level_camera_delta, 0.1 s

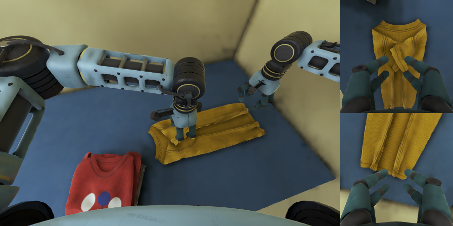R 308 440 351, -1 100 2, -62 -2 78, 32, tips 18 -24 131, 19 24 131, -19 24 131, -19 -24 131. L 36 431 226, -1 100 1, -26 -2 96, 32, tips 18 24 131, 19 -24 131, -19 -24 131, -19 24 131. Base. Head 0 56. Camera 536, 0 83 56, 100 0 0

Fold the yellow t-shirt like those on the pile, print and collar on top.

R499495500499494499501t500500500i500500500m500500500r500500500 L498495504499507499499t500500500i500500500m500499500r500501500 B500500500
